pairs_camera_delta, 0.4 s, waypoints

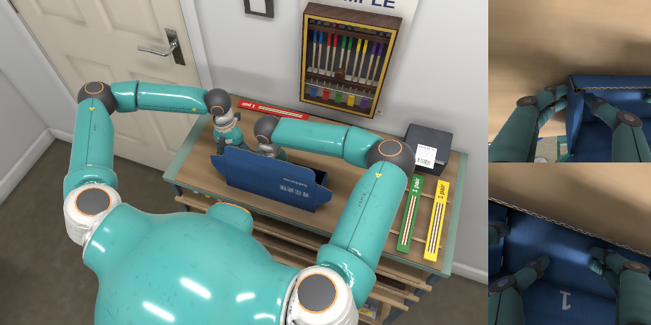R 83 46 1137, 10 54 83, 99 -5 -9, 59, tips 0 -39 145, 12 38 146, -12 37 146. L -23 -8 1173, 19 63 75, 90 19 -40, 23, tips 0 30 146, 12 -10 147, -12 -10 147. Base. Camera 1855, -9 -55 -83

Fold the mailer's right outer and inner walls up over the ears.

R: position x=+1 y=+9 z=+10 rotation rx=-0.4 ry=-0.2 rz=+0.2 grip=-2 thumb thumb_x=+0 thumb_y=+0 thumb_z=+1 index index_x=+0 index_y=+2 index_z=+1 middle middle_x=+0 middle_y=-6 middle_z=+1 | L: position x=+0 y=-1 z=+2 rotation rx=-0.1 ry=+0.0 rz=-0.1 grip=-18 thumb thumb_x=+0 thumb_y=-13 thumb_z=-4 index index_x=+0 index_y=+12 index_z=-5 middle middle_x=+0 middle_y=+10 middle_z=-4
